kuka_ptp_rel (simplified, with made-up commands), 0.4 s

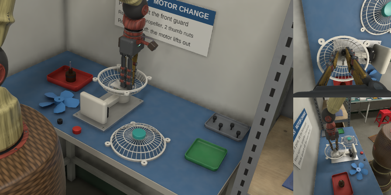R joints -10 22 31 91 0 36 -97, 590 95 898, -1 0 -100, -96 -28 1, 27. Torso joints 248. Base. Camera -215 -705 1565, 63 56 -54, 70 -71 9

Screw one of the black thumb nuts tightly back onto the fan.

PTP_REL {A1 1.58, A2 -1.56, A3 0.71, A4 1.85, A5 0.16, A6 -1.01, A7 -1.71}
GRIP(26.4)
